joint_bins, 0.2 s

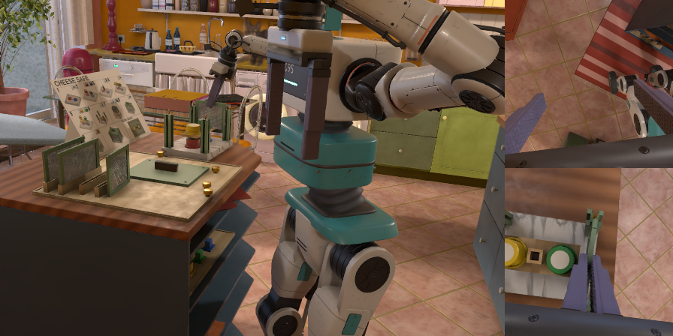R joints 95 139 -83 111 -94 81 13, 151 -673 1020, 26 -23 -94, -65 -76 0, 5. L joints 150 77 -114 116 -62 115 -137, 310 370 1171, 0 0 -100, 0 -100 0, 128. Torso joints 397. Base. Camera 618 1008 1356, -34 -88 -32, -94 34 5

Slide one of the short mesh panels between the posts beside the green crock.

129 128 117 127 125 120 128 0 128 128 128 127 128 128 128 255 127 128 128 128
